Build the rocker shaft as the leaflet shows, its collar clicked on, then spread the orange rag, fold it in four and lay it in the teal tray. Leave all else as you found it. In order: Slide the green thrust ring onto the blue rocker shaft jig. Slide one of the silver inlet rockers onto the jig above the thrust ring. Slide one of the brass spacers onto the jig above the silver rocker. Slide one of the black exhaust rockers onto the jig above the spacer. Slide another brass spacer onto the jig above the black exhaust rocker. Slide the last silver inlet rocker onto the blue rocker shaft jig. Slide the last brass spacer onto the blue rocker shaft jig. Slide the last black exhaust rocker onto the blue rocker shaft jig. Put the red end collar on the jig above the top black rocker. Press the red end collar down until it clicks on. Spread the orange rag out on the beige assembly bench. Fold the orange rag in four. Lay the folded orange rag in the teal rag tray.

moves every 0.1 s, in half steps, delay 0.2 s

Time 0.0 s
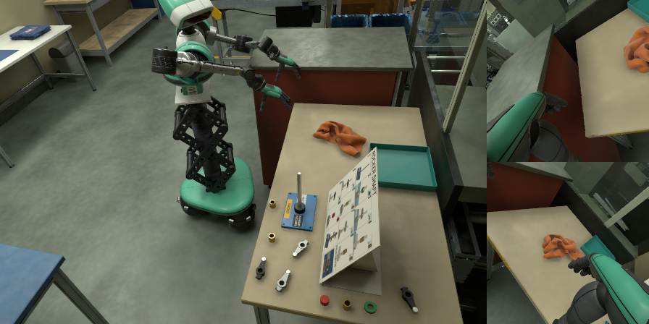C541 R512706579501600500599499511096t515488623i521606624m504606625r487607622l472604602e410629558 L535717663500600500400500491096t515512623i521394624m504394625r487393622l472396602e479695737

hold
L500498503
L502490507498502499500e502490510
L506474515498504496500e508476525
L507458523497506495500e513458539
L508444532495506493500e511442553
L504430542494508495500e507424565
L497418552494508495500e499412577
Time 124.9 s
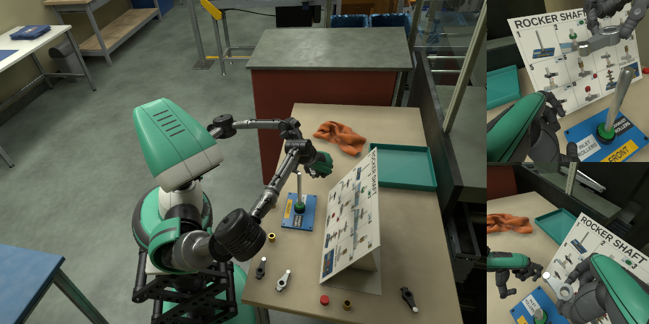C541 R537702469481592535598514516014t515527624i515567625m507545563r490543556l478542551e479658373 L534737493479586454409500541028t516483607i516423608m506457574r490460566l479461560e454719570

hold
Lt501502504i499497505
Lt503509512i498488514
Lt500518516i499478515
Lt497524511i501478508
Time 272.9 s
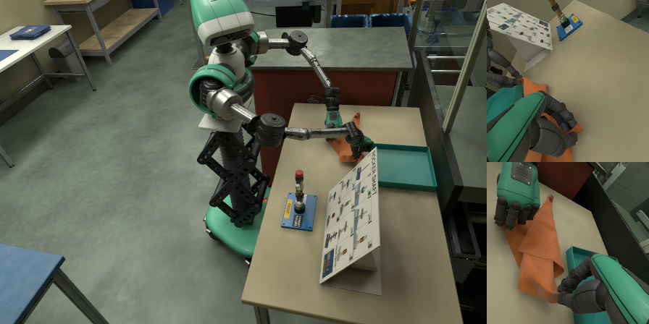C541 R595747533500600500570500572000t515536626i523549625m508549626r490543556l478542551e504673492 L575761582500600500510500599003t515464625i524446625m506446625r490459566l479461560e548675673

Lt500497499i500506499m500500499
Lt500489497i499504499m499504498
Lt501483494i497507497m499507496r500500497l501499498
Lt501478492i496509496m499511495l501500497
L499500502t502478492r500500497l501500497
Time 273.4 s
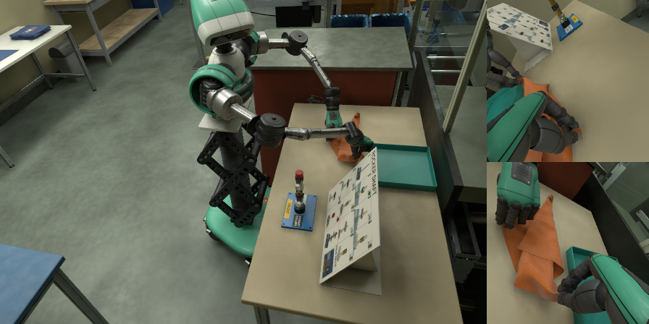C541 R595747533500600500570500572000t515536626i523549625m508549626r490543556l478542551e504673492 L575761582500600500510500599000t515463625i525450626m506448625r490459566l479461560e548675673

L501484498r500500497l500500497
L504466495r500500497
L503450493r500500497l500500498
L503448493r500500497l501499498
L503454493l501499498
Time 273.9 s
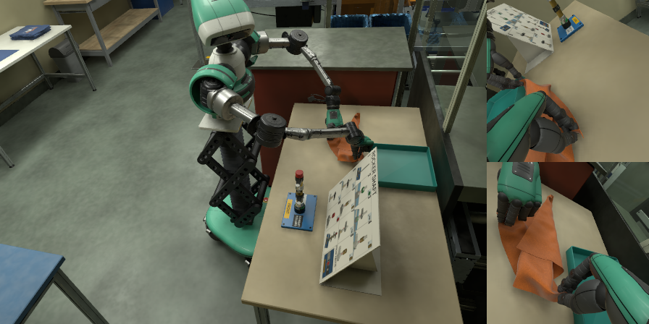C541 R596747533500600500570500572000t515536626i523549625m508549626r490543556l478542551e504673492 L576758581500600501510499599000t515463625i523450625m507449625r490459561l479461555e549674674

L504470495r500499498l500499498e503480500
L500486497
L498496499r499499498l500499499
Lr499499499l500499499
hold
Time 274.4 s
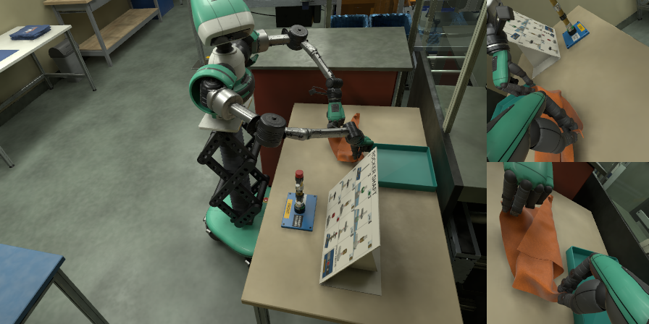C541 R596747533500600500570500572000t515536626i523549625m508549626r490543556l478542551e504673492 L576749580500600501510499599000t515463625i523450625m507449625r490459557l479460552e549669674

Lr500499499
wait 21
L500498500
hold
hold
hold
hold
hold
hold
hold
hold
hold
hold
hold
hold
R501472498501508498500 L504472501498500499500
R501444498501518498500 L510442503497500500500
R501420498501526498500e488444477 L513418506497500500500
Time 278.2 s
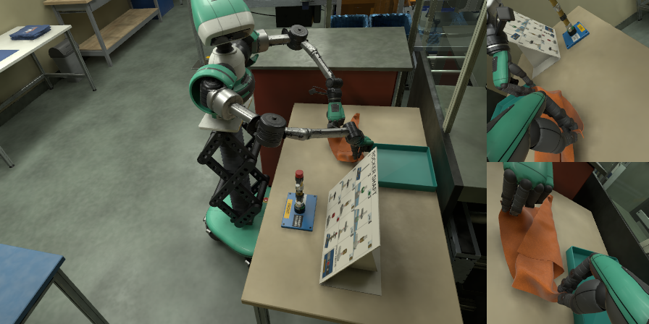C541 R596747533500600500570500571000t515536626i523549625m508549626r490543556l478542551e504673492 L576748580500600501510499599000t515463625i523450625m507449625r490457556l478459551e549669674

R502412501503528497500e486438479 L515410507497500500500
R503406500503530497500 L522406508497498500500
R504408498501530498500 L529406508497498500500e496464512
R506408499501528498500 L532408511e497468507
R506412499501528498500 L538410513497500500500e499470502
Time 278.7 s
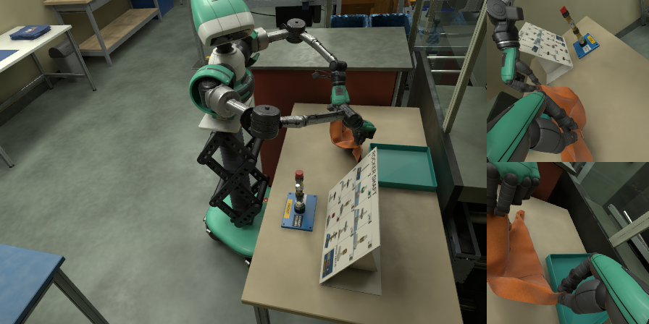C541 R596725533503600502585497553000t515536626i523549625m508549626r490543556l478542551e500660486 L581726581500600498509502600000t515463625i523450625m507449625r490457556l478459551e548662679

R507414501503528497500 L543414514496500502500e501474496
R508418499501528496500 L547414515
R508422499500526497500 L550418515497498500500
R510422500501524498500 L554422516497498500500
R510426500501524498500t502525491e500458513 L560426518497498500500
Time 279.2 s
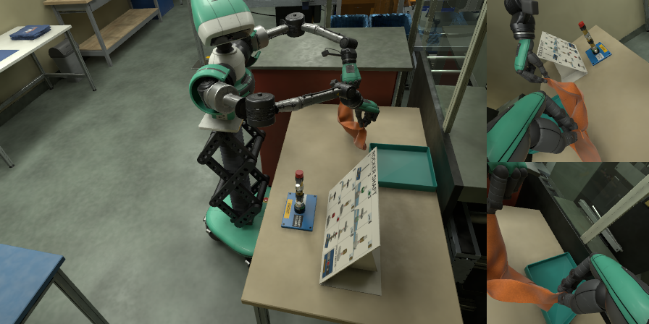C541 R598702532506600502595494529000t515536626i523549625m508549626r490543556l478542551e497647485 L592703585500600495509505599000t515463625i523450625m507449625r490457556l478459551e548654679

R511430499500524497500e503460515 L565428519497500500500
R511434499498522499500e505466517 L566432520497500500500
R510438500498520499500 L568438521497498500500
R510450500500516497500 L562450519498498499500
R508466499501512498500 L548466513
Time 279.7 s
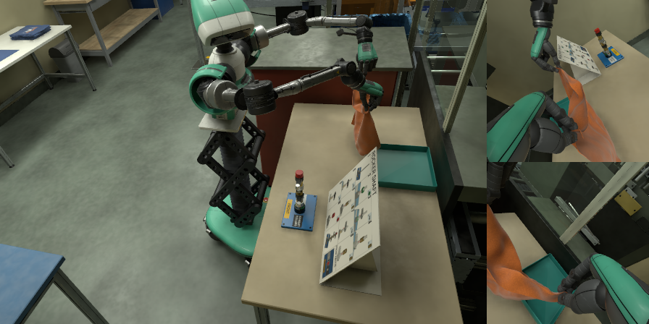C541 R601684532508600501599492509000t515536626i524549625m508549626r490543556l478542551e498638489 L609684589499600492508508599000t515463625i523450625m507449625r490457556l478459551e550650671

R504482498500506500500 L528480507498500499500
R501492498
hold
hold
hold
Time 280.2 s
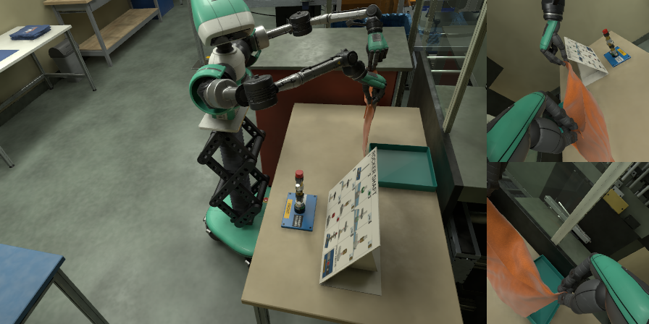C541 R603678532509600500600491502000t515536626i524549625m508549626r490543556l478542551e498634491 L618678592499600490508510599000t515463625i523450625m507449625r490457556l478459551e552647661

hold
hold
hold
hold
hold
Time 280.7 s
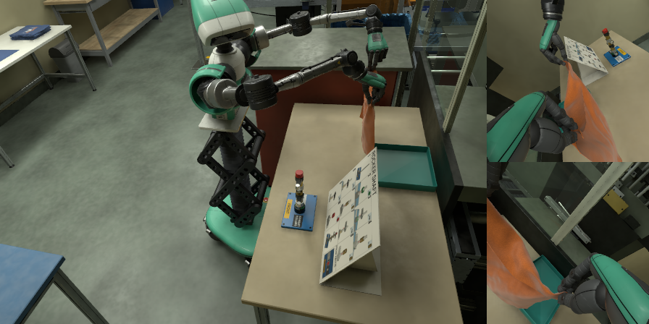C541 R603678532509600500600491502000t515536626i524549625m508549626r490543556l478542551e498634491 L618678592499600491508509599000t515463625i523450625m507449625r490457556l478459551e552647661

hold
hold
hold
hold
hold
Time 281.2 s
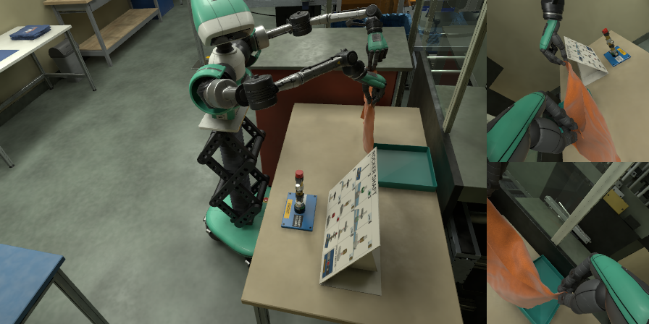C541 R603678532509600500600491502000t515536626i524549625m508549626r490543556l478542551e499634491 L618678592500600491507509599000t515463625i523450625m507449625r490457556l478459551e552647661

hold
hold
hold
hold
hold
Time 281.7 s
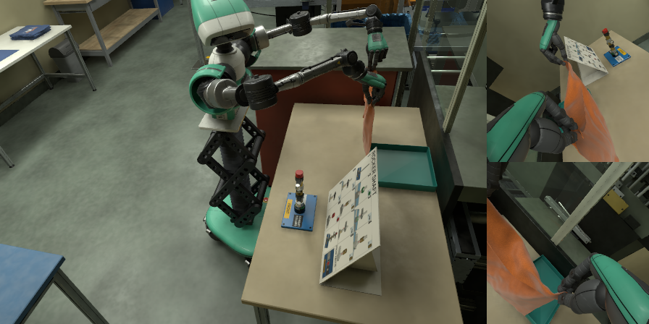C541 R603678532509600500600491502000t515536626i524549625m508549626r490543556l478542551e499634491 L618678592499600491507509599000t515463625i523450625m507449625r490457556l478459551e552647661

hold
hold
hold
hold
hold
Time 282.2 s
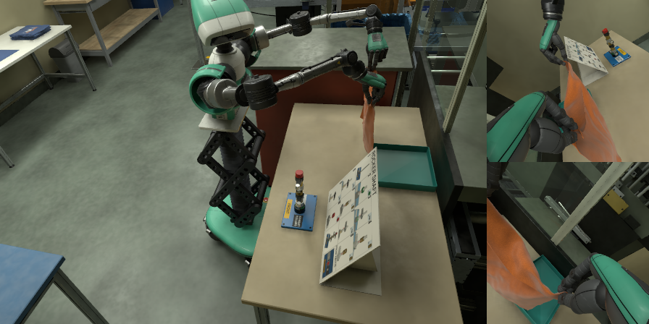C541 R603678532509600500600491502000t515536626i524549625m508549626r490543556l478542551e498634491 L618678592499600491507509599000t515463625i523450625m507449625r490457556l478459551e552647661

hold
hold
hold
hold
hold
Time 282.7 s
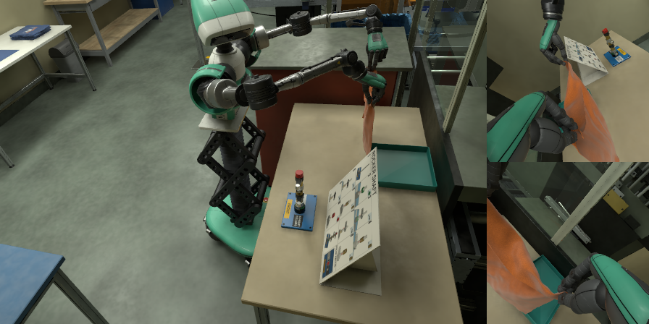C541 R603678532509600500600491502000t515536626i524549625m508549626r490543556l478542551e498634491 L618678592499600491507509599000t515463625i523450625m507449625r490457556l478459551e552647661

hold
hold
hold
hold
hold
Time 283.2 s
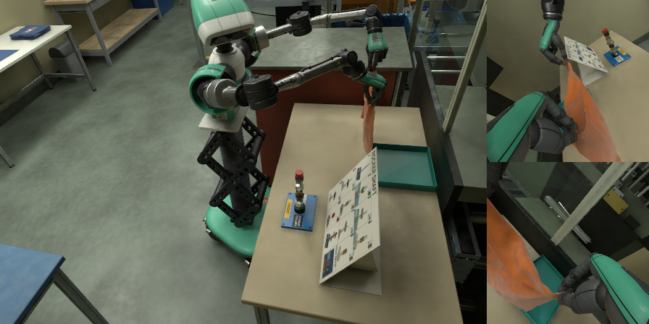C541 R603678532509600500600491502000t515536626i524549625m508549626r490543556l478542551e498634491 L618678592499600491507509599000t515463625i523450625m507449625r490457556l478459551e552647661

hold
hold
hold
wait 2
R479512506 L478512505
R460528511 L458528510e485506563
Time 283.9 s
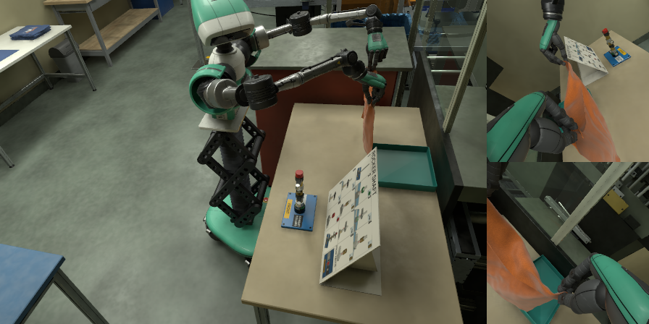C541 R603678532509600500600491502000t515536626i524549625m508549626r490543556l478542551e499634491 L618678592499600491507509599000t515463625i523450626m507449625r490457556l478459551e552647661

R461552510e482510481 L460552511
R471572507500500503500e490512487 L471570507500500500500
R462574508501500506500e487514484 L462574508502500501500
R447566511501500508500 L446568513504500501500
R433556515501500508500 L432558517
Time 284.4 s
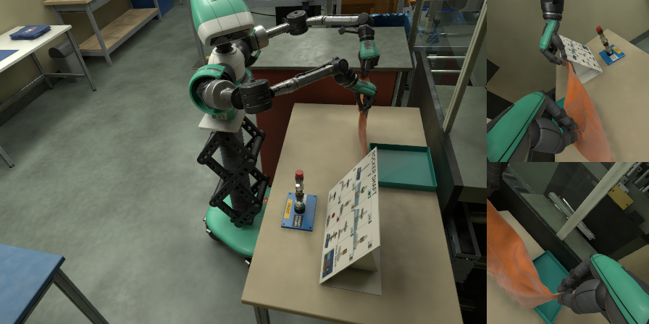C541 R595688534508600500600492502000t515536626i524549625m508549626r490543556l478542551e495636487 L610688594500600491507509599000t515463625i523450626m507449625r490457556l478459551e550650672

R428552519498500509500 L426552518503500500500
R431556519498500509500 L429556517
R436562518501500508500 L433562515502500501500
R439566515501500508500e487516487 L439564515502500501500
R440566513500500510500e490514490 L440564513503500500500
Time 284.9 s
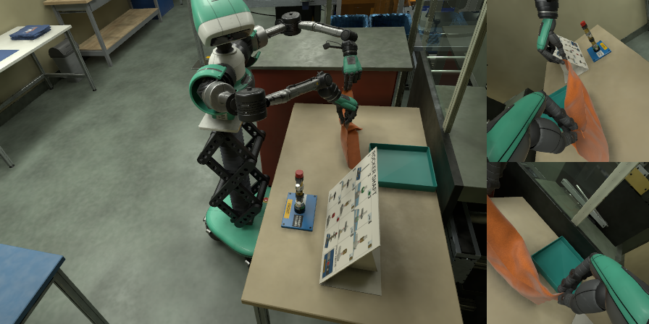C541 R579704538501600500600499502000t515536626i523549625m508549626r490543556l478542551e490640482 L594704598500600494507506600000t515463625i523450626m507449625r490457556l478459551e543656687

R439562515500500510500e493514492 L439564515503500500500
R438564516501500508500e497518495 L436564515
R438564516499500507500 L436564515502500501500
R439564515499500507500 L436564515504500501500
R439564515501500508500 L439564515e481506520
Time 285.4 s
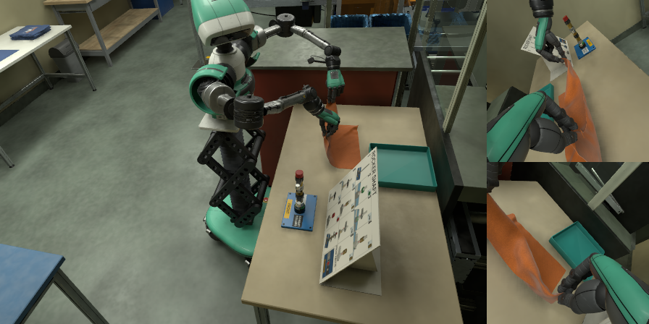C541 R562721542494600500600506502000t515536626i523549625m508549626r490543556l478542551e487645479 L577721602500600495507504600000t515463625i523450626m507449625r490457556l478459551e536661697

R439566515501500508500 L440566513
R440566513498500509500 L440566513503500500500
R442564515499500507500 L439566515
R441566516499500507500e501546498 L439566515
R441568516499500507500 L439566515502502501500
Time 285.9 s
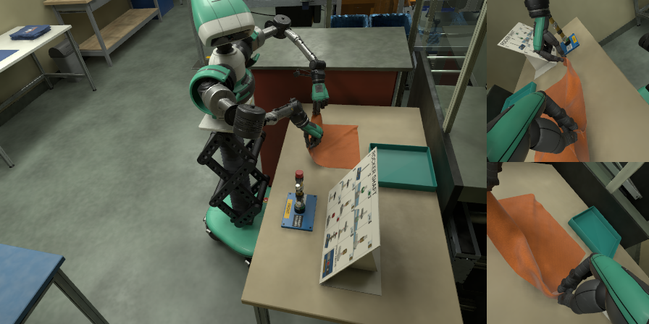C541 R546739546487599500599513501000t515536626i523549625m508549626r490543556l478542551e487653478 L561739606500600498507502600000t515463625i523450626m507449625r490457556l478459551e531664703

R442566515501500508500 L440564513503502500500
R443562513499500507500e497548500 L445562514503500500500
R454546512e490548497 L454546512
R467532509502500501500 L467532509
R482518503 L482516503
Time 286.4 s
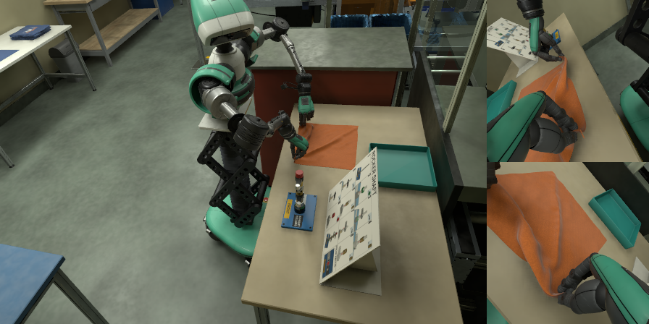C541 R531756550480598500598520501000t515536626i523549625m508549626r490543556l478542551e488665478 L545756610500600500508500600000t515463625i523450626m507449625r490457556l478459551e528668705

hold
L500500500
hold
R500498497499500502500 L502496501
R506482492498500509500 L509478502
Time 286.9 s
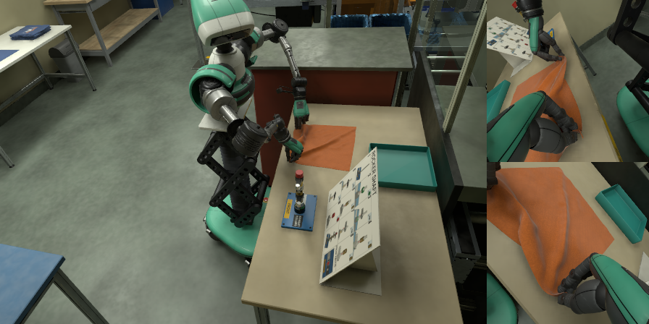C541 R526760551480598500598520502000t515536626i523549625m508548626r490543556l478542551e486669478 L541760611500600500507500600000t515463625i523450626m507449625r490457556l478459551e527670705

R516462487499500517500 L516456503
R521444484500500523500 L522444505
R521444484500500523500 L522444505
R510468490500500516500 L512470504
R498498496500500510500 L496500505502500501500
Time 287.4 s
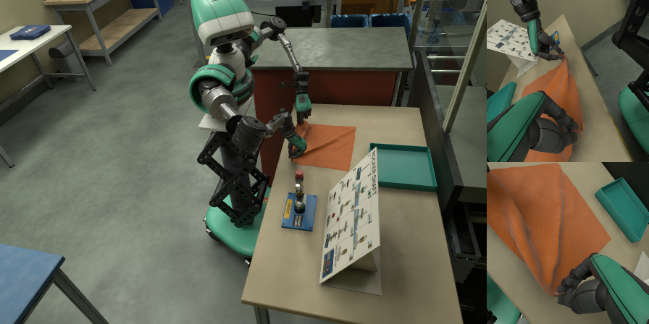C541 R529752548468595500595532501000t515536626i523549625m508549626r490543556l478542551e486664477 L544751612500600500507500600000t515463625i523450626m507449625r490457556l478459551e525667707

R486524499 L486524504
R480536502 L481536505
R485538503e508516506 L485538506
R492530501e509510508 L492530504
R497518500 L499518502
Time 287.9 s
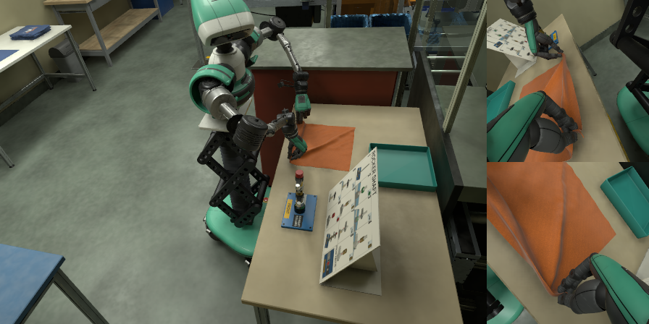C541 R527754548462592499592538501000t515536626i523549625m508549626r490543556l478542551e487663478 L542754613500600500507500600000t515463625i523450626m507449625r490457556l478459551e524667708

hold
hold
hold
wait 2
R500488500 L500490500
R500478500 L498480499
